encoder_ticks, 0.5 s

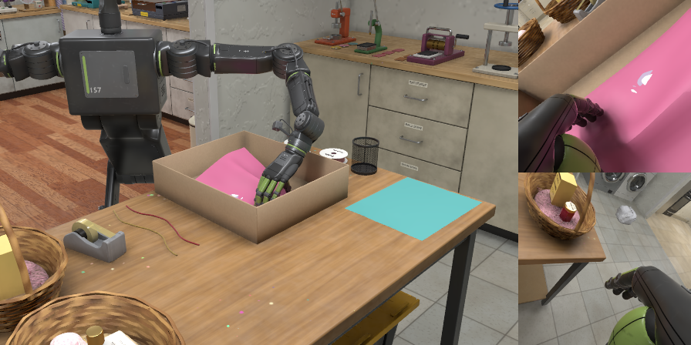R joints 71 79 -45 130 -103 88 -132, 396 -311 244, 0 0 -100, 100 0 0, 96, tips 15 -12 123, 21 106 124, 4 106 125, -13 107 122, -28 104 102. L joints 69 91 -93 86 134 -51 -74, 374 486 17, -3 -6 -100, -69 72 -2, 96, tips 16 15 122, 21 -106 124, 4 -106 125, -13 -107 122, -28 -103 103. Torso joints 376. Camera 1760 453 699, -92 0 -40, 0 100 -1
2861,2949,1534,3531,871,3050,541,96,15,-12,123,21,106,124,4,106,125,-13,107,122,-28,104,102,2836,3081,985,3022,3577,1471,1206,96,16,15,122,21,-106,124,4,-106,125,-13,-107,122,-28,-103,103,376

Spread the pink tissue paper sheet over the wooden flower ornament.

2861,2948,1534,3530,871,3051,541,96,15,-12,123,21,106,124,4,106,125,-13,107,122,-28,104,102,2836,3078,984,3020,3567,1470,1214,96,15,10,124,22,-106,124,4,-108,125,-13,-107,122,-28,-104,102,376
